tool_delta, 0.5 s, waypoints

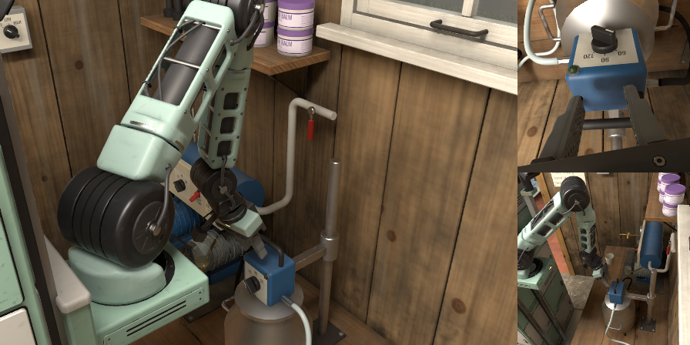R -9 718 945, 35 91 21, -70 10 71, 40. Camera 1140, 0 49 87, 100 0 0

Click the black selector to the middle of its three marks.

R560528543562476469502
